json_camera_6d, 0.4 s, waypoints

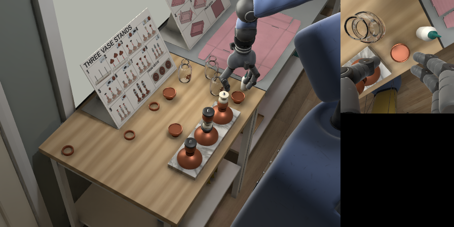R 269 -114 1858, 0 68 74, 94 -24 22, 64, tips 0 -46 177, 15 41 178, -15 40 178. Base. Camera 1399, 1 -67 -74
{"arm": {"position": [0.269, -0.114, 1.858], "rotation": [-0.329, -0.694, 0.641, 0.944, -0.245, 0.220], "gripper": 0.064, "thumb": [0.000, -0.046, 0.177], "index": [0.015, 0.041, 0.178], "middle": [-0.015, 0.040, 0.178]}, "base": [0.000, 0.000, 0.000]}

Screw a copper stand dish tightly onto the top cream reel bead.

{"arm": {"position": [0.272, -0.098, 1.882], "rotation": [-0.324, -0.701, 0.635, 0.946, -0.241, 0.217], "gripper": 0.061, "thumb": [0.000, -0.042, 0.176], "index": [0.015, 0.041, 0.178], "middle": [-0.015, 0.041, 0.178]}, "base": [0.000, 0.000, 0.000]}
